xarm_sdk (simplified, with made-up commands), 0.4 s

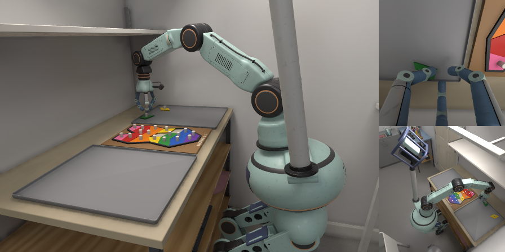R 573 -239 70, 2 0 -100, 49 87 1, 27, tips 0 -22 146, 19 11 146, -19 11 146. Base. Camera -13 917 404, 28 -90 -33, -96 -28 -4
arm.set_servo_cartesian([572.9, -239.3, 69.8, 179.6, 1.1, 150.9])
arm.set_gripper_position(163)
arm.move_thumb(0.0, -21.6, 146.2)
arm.move_index(18.6, 11.1, 146.0)
arm.move_middle(-18.5, 10.8, 146.4)
base.move(0.0, 0.0, 0.0)

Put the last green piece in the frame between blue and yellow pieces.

arm.set_servo_cartesian([598.3, -285.9, 64.3, 179.4, 1.3, 141.8])
arm.set_gripper_position(165)
arm.move_thumb(0.0, -22.3, 146.3)
arm.move_index(18.8, 11.1, 146.0)
arm.move_middle(-18.4, 10.8, 146.4)
base.move(0.1, -0.1, 0.0)
